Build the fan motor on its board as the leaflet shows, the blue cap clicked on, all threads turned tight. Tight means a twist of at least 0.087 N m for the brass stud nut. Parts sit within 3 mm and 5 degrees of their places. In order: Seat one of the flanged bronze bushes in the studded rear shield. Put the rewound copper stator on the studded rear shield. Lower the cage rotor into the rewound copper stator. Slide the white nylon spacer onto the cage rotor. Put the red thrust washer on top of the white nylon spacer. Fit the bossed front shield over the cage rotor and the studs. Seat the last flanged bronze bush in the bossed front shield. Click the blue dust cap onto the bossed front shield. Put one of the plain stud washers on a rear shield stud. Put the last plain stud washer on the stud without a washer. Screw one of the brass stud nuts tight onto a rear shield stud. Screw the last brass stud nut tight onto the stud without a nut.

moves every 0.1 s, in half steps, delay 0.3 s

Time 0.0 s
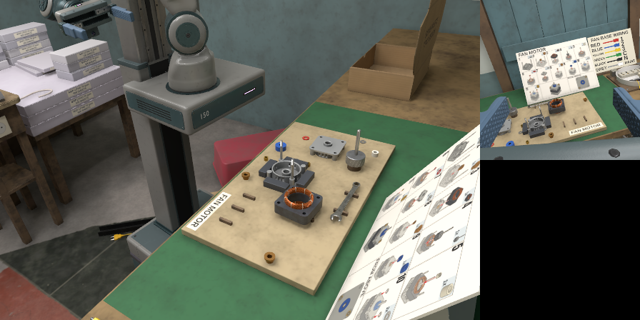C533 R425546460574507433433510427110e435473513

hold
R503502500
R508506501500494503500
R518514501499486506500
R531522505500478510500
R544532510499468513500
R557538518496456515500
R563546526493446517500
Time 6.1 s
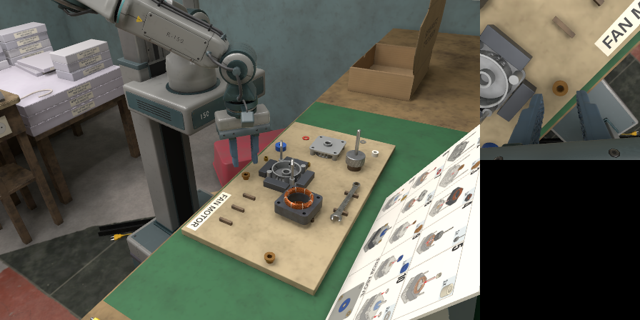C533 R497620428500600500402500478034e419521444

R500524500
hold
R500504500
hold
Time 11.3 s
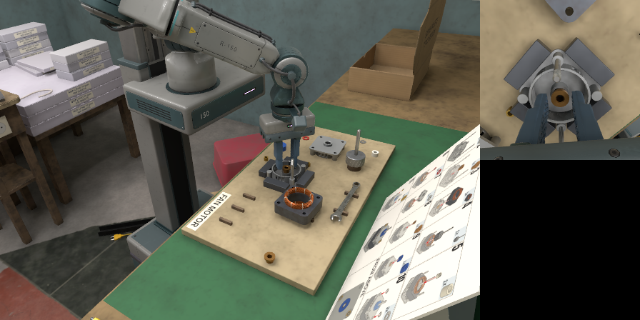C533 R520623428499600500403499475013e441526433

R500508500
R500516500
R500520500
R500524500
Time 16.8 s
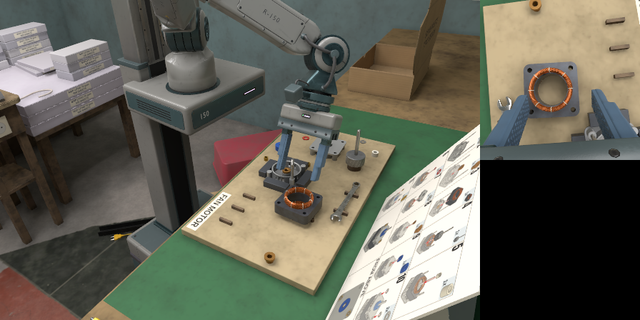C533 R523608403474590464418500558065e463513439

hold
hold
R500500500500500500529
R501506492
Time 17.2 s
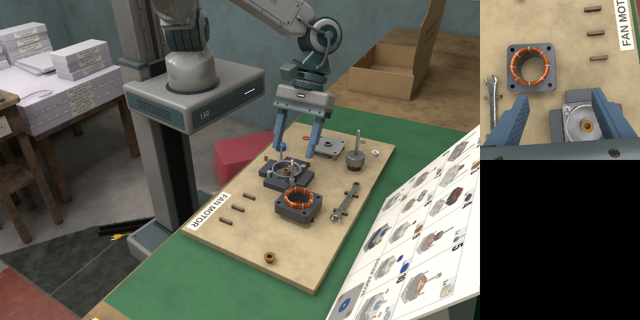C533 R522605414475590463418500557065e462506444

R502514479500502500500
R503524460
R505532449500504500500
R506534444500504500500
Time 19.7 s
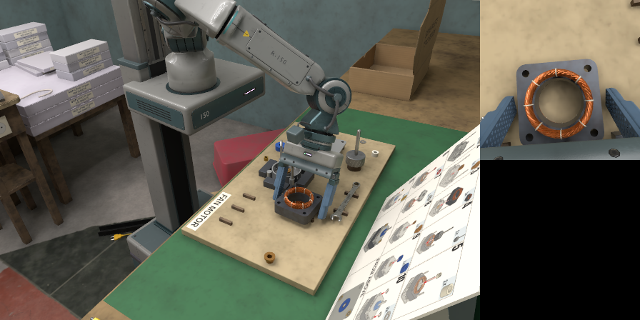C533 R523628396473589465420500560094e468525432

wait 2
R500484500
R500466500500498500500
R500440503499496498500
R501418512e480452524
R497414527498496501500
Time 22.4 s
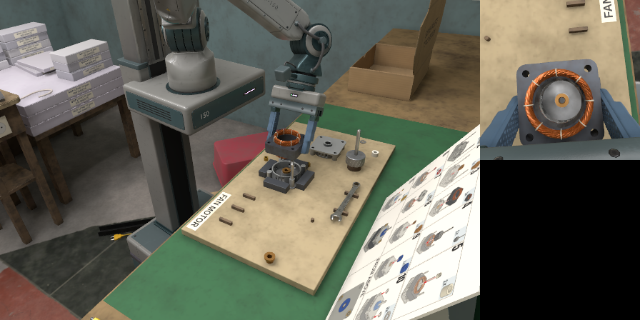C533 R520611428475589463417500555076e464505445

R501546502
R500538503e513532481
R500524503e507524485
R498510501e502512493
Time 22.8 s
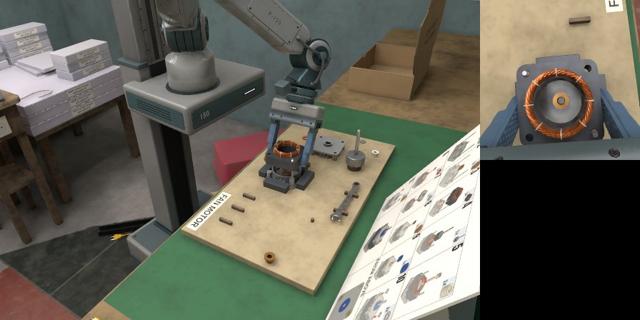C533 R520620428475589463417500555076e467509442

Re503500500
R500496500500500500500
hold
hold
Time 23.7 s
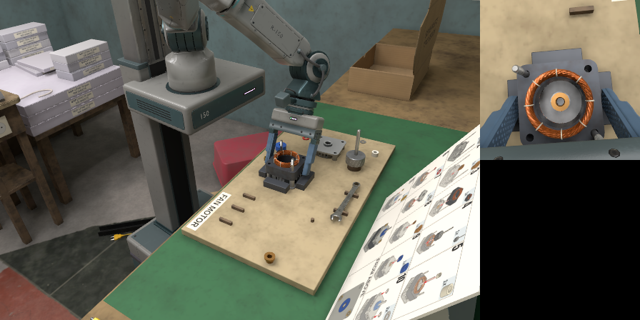C533 R520625428475589463417500555086e469514439

hold
R500488500
R500472500
R501452502
R508440501500498500500
R532438504500482500500e495468524
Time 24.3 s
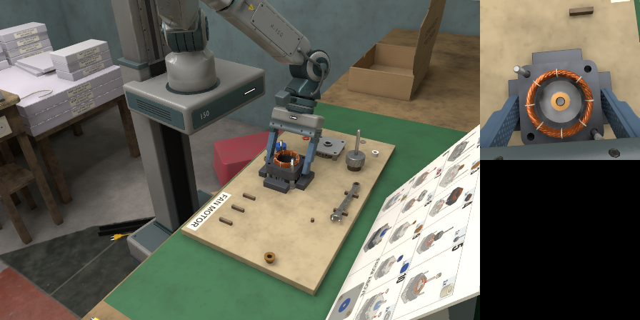C533 R520623428475589463417500555084e469514439

R558444505500462500460e503480518
R584456506500436500460e507490510
R600466509500416500460e507498502
R607470511500406500478e502504496
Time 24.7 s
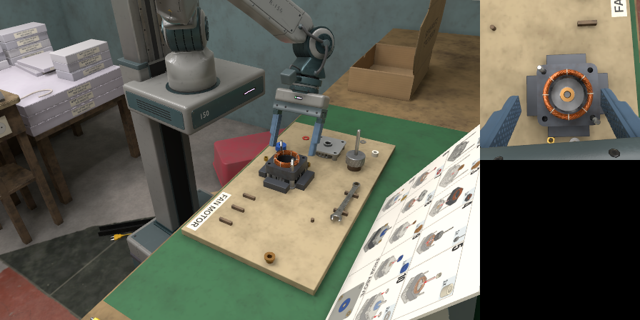C533 R525611429479590461412500548081e467506444

R607470514500402500500e496510491
R597472514500402500500e485516486
R582478514502406499500e478524479
R560484511500424497500e478524479
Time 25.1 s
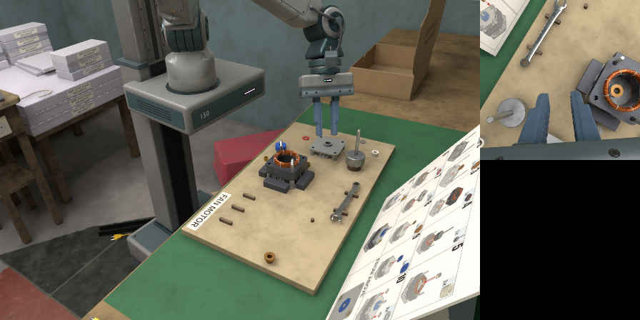C533 R546604430504590456401499489022e468506445

R539488506500446497500e483520483
R521494505500472500500e491512491
R508498501500490500500
hold
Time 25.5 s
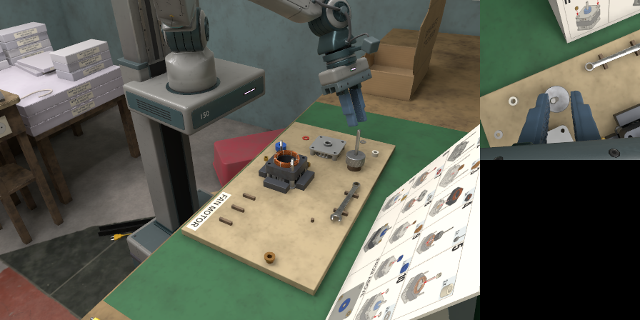C533 R561600433528590467424500434022e465510441

R499500498
hold
hold
R498514501
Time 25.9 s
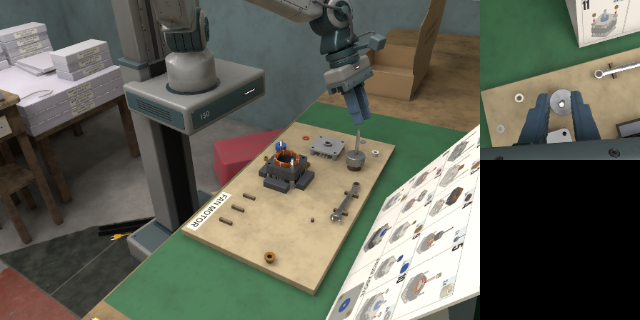C533 R563599433531590469430500428022e464511440

R498530501
R500542503
R498548501
R500546503e513526483
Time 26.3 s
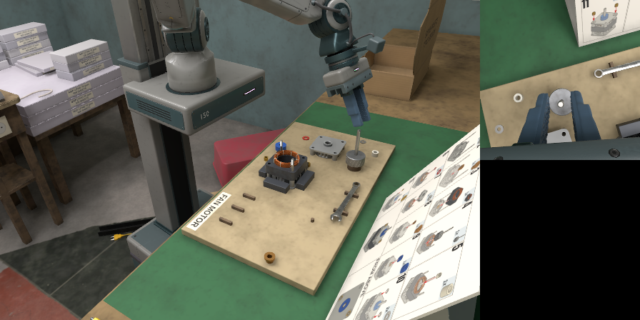C533 R563601433531590469430500428022e464512440

R500536500e509524486
R500520500
hold
hold
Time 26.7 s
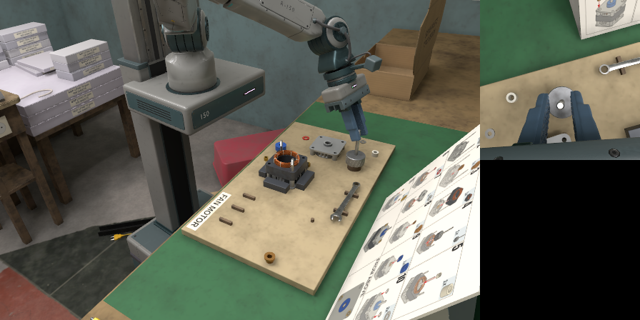C533 R563610434531590469430500428022e467516437

hold
R500500500500502500478
hold
R500500500500500500500
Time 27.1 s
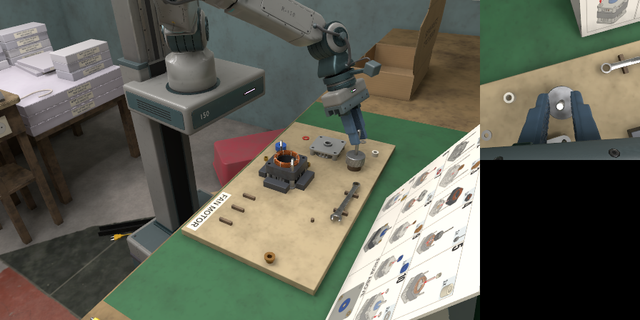C533 R563612434531590469430500429022e468518437

hold
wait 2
R500486500
R499472498
R490454497
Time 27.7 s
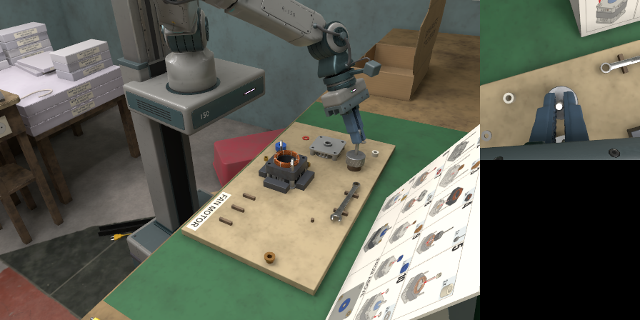C533 R563612434531590469430500429007e468517437

R475446496e462470515
R445450493500502500500
R416462487500506500500
R401470486500510500500
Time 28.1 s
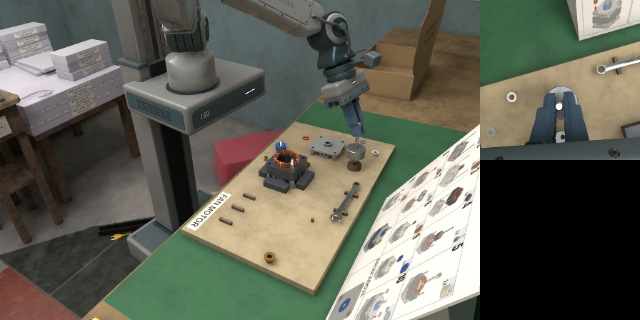C533 R561606433531590469430500429007e466514438

R398470485500512500500e407466538
R401470486500514500500e407472543
R402472485500514500500
R415480485500514500500
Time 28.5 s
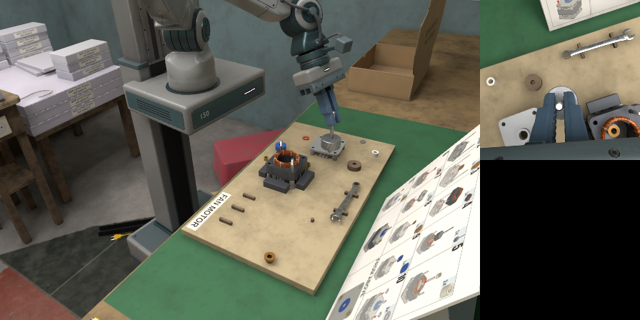C533 R544598431529590468426500433007e450506444

R433490489500514500500
R460504492500510500500
R482514499500506500500
R494512499500504500500
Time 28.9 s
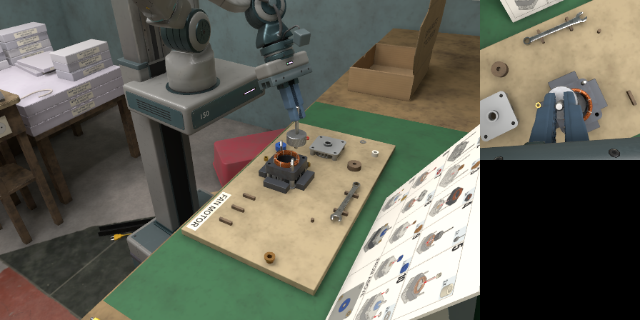C533 R525593428526590465420500440007e432501454

R500504500
hold
hold
R500512500
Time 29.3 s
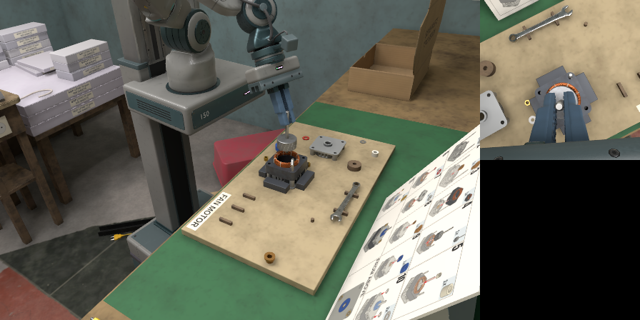C533 R521595427525590464417501444007e429500456

R500526500
R500538500e512520476
R500538500e510524473
R498532501
R498522501
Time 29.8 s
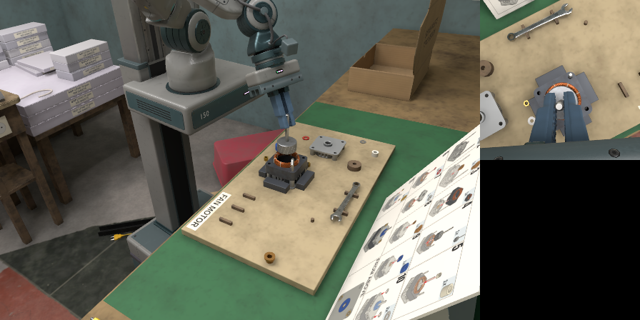C533 R521598427525590464417500444007e430501454

R501518502
R501520502
R500520500
R498518501
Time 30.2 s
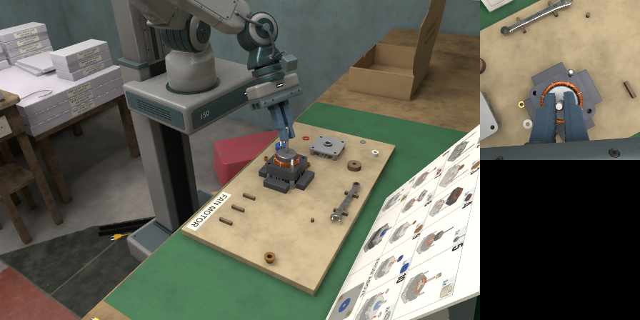C533 R521605427525590464417500444007e432505450

hold
hold
hold
R500500500500500500510
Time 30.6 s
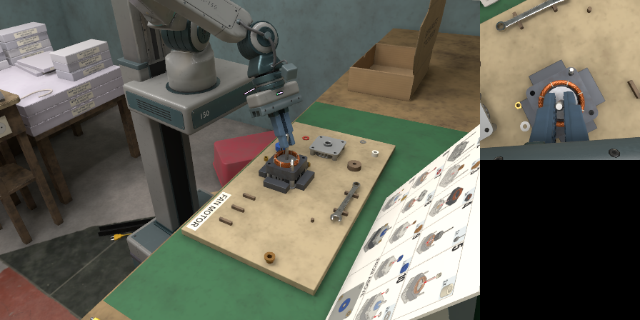C533 R521609427525590464417500444007e433507447

R500500500500500500505
hold
hold
hold
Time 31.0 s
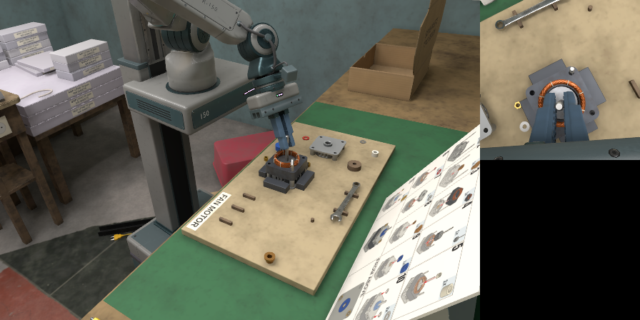C533 R521610427525590464417500444017e433508447

hold
R500488500
R500472500
R500450500498498501500e488472531
R504436502500496500517e484468536
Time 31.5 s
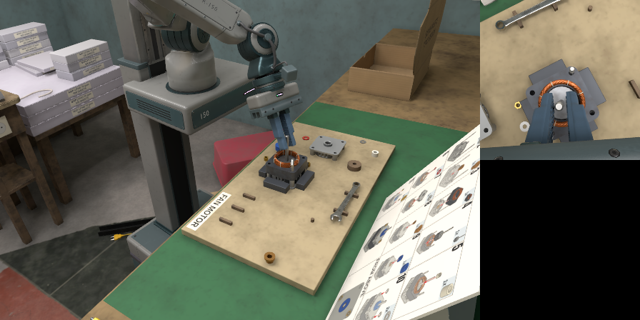C533 R521610427525590464417500444012e433508447

R515436504500492500500e490472530
R529448509500490500500e502482516
R545472514500488500500
R560496518500488500500
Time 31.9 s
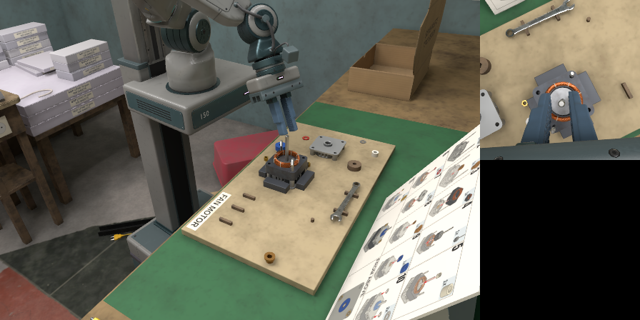C533 R522599427525590464418500442029e431502452

R574522523500488500500
R583540526500488500500e582528453
R587548528500488500500e588538451
R588550530500488500500e591542456
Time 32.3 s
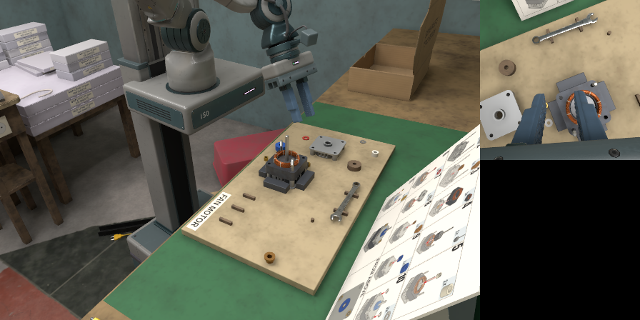C533 R532594431528590467424500436029e436500453

R590548531500488500500e593544462
R588548530499488498500e592548467
R589548527499488498500e590550474
R587548528500488500500e587552481
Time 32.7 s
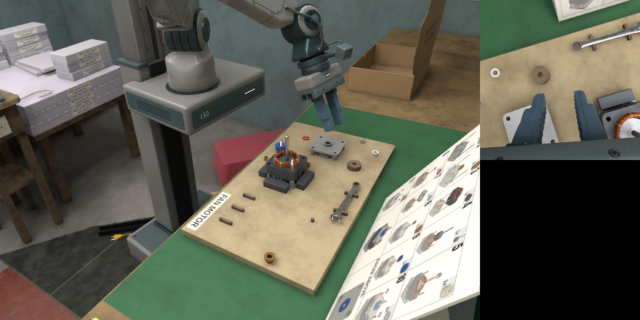C533 R550605437530590469430499429029e454507443

R579544527500488500500e579548487
R566538523500490500500e566542492
R549526516499492498500
R533518511500494497500
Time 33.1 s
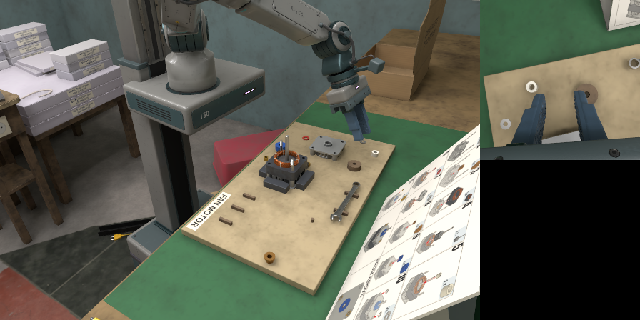C533 R569615443533590472436499423029e473518437

R516508505
R506502501500498500500
hold
hold
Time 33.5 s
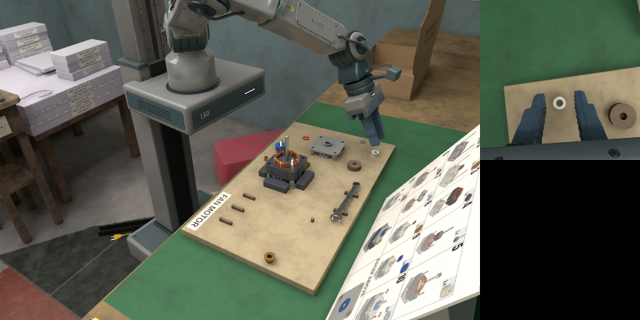C533 R579620446535590474440500420029e484525436

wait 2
R498508501
R498518501
R498530501
R500534500
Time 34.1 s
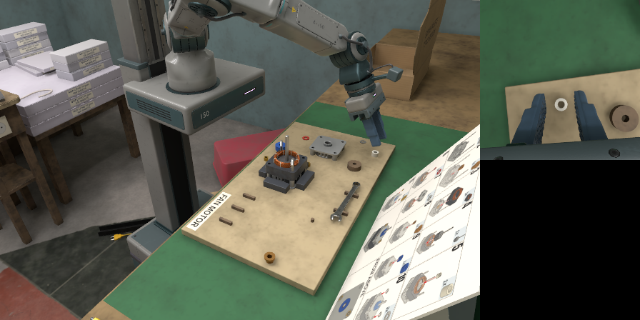C533 R579620446535590474441500420029e485525436

R500532500
R500524500e505520494
R500512500e501514494
hold
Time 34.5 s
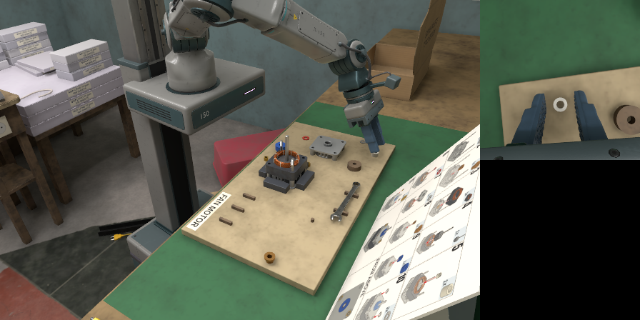C533 R579626446535590474441499420029e486528435

hold
hold
R500500500500500500481
hold
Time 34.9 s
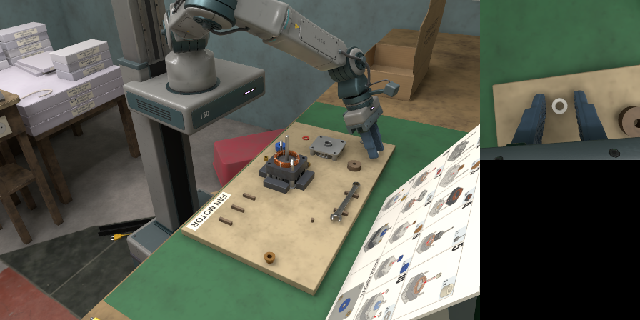C533 R579629446535590474441499420029e487531434

hold
hold
R500500500500500500495
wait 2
R492490499500504500500
R479480495500508500500
R455468489500510500500
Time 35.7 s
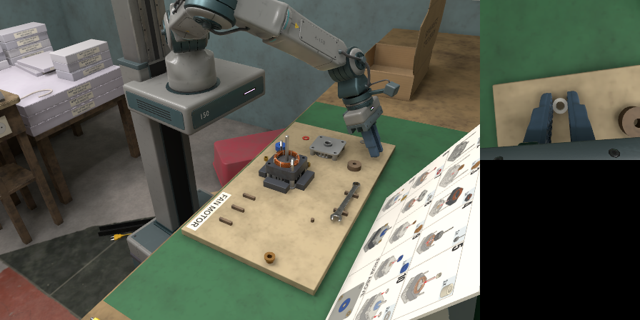C533 R579629446535590474441499420015e487531434

R434462481500514500500e440458502
R416454477500516500500e423452506
R408450475500518500500e413444514
R404446473501518502500e410440523
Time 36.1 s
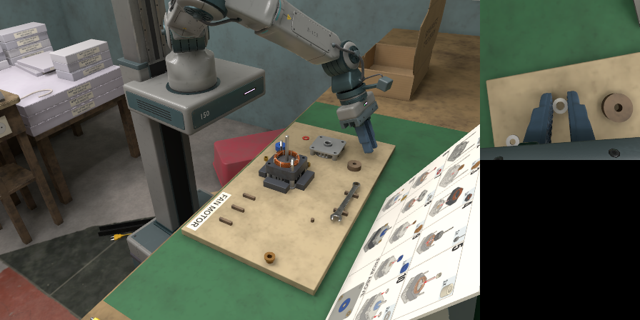C533 R572624444534590472436499423015e483527435

R404446473501518502500e408440530
R406448472500516500500e407442538
R404448473500516500500e408442547
R405446475500516500500e408446554
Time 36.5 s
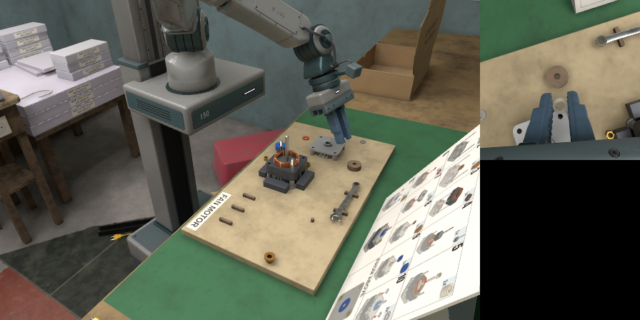C533 R553613439530590468427500432015e466515438

R407448474500518500500e412452559
R416458477501518502500e425462557
R431470481501516502500e443472547
R459492488498512501500e472488523
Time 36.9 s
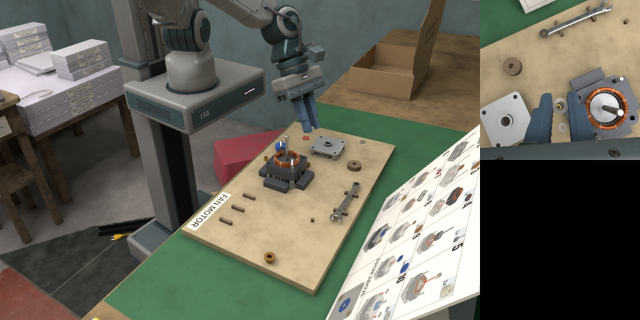C533 R533602433526590464419500441015e446503447

R481510494498508501500e495500504
R496512498500504500500e505502496
R499504498500502500500e503500498
hold
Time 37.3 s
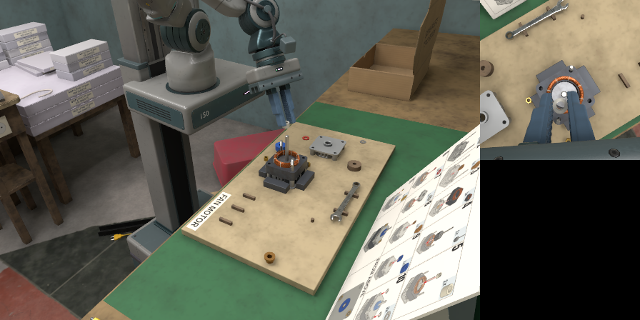C533 R520597430522590462413500450015e433497457

R500502500
hold
R502502496
R503504490
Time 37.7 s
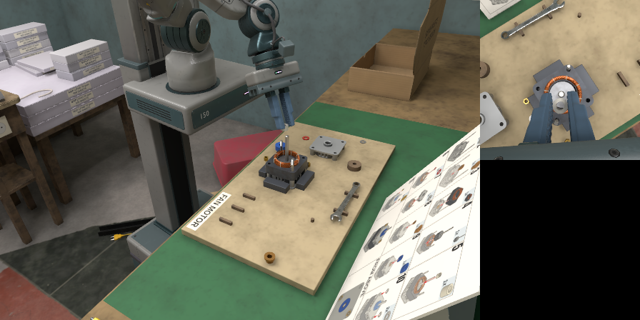C533 R520598430521590461413500451015e434497456

R505506486
R505506486
R504510492
R502516496
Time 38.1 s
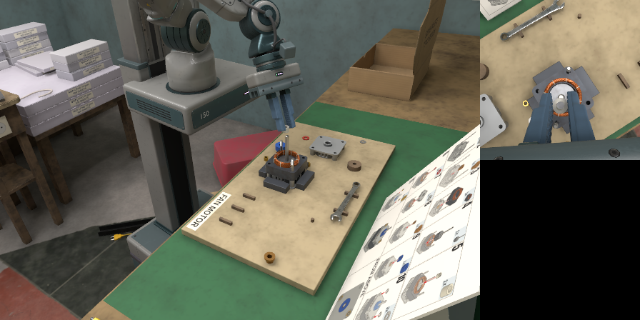C533 R521599428521590461413500451015e434498455

R502530499
R500544500
R501558502e513540461
R500564500e513548456
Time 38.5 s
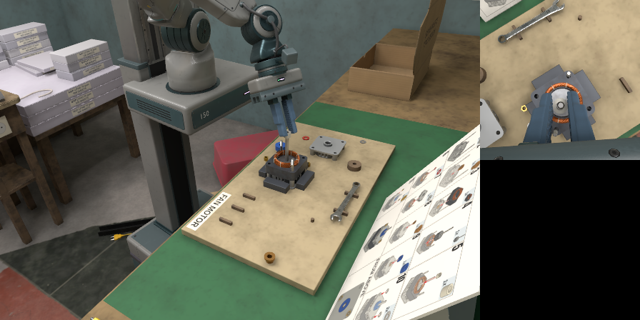C533 R521602427521590461413500452015e435500453

R500554500e510542463
R500536500e507528475
R498516501e503514488
Re500506497
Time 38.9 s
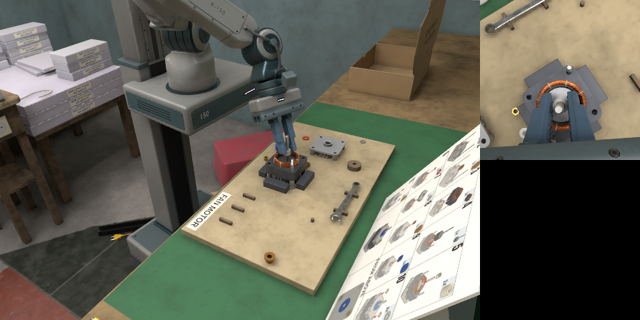C533 R521614427521590461413500451015e438507446

hold
hold
R501502502500500500510
R501502502500500500506
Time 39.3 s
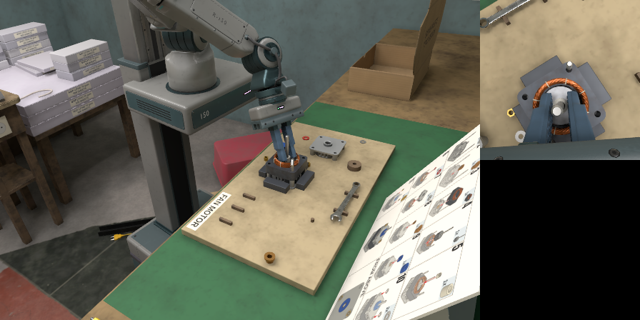C533 R521617427521590461413499451015e439511442

hold
hold
hold
hold
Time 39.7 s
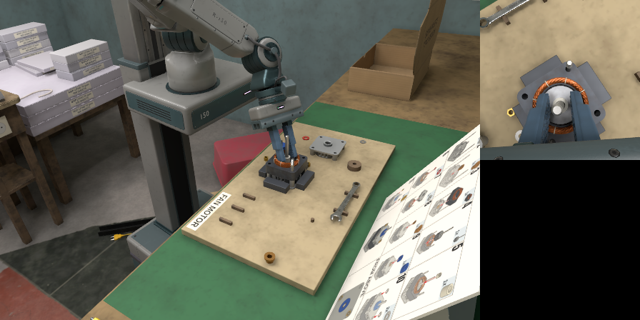C533 R521617427521589461412499452021e439511442

R500488500
R500472500
R500448500
R501432502501498502512e484450546
R504428509504494502500e484452549
R508436521507492502500e489460543
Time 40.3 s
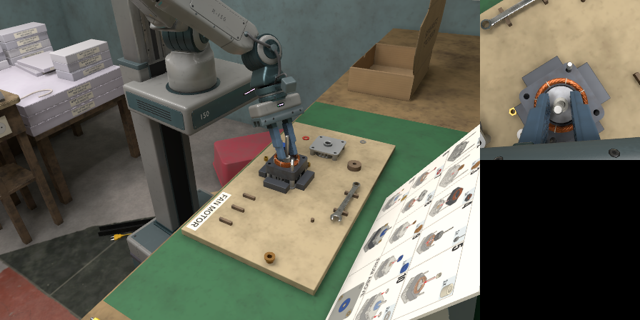C533 R521615427521590461413500451021e439509444

R517460537509492506500e504476522
R522486554513494508500e520494500
R528516569518494511500e540508481
R530536582521494515500e559518465
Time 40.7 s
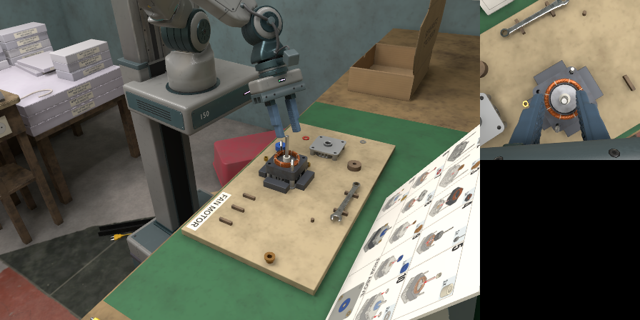C533 R522601429521591464414500449033e436499454

R535550589522492516500e573528457
R534552591523492515500e580534457
R534552591523494515500e584542459
R532550588522494516500e586546462
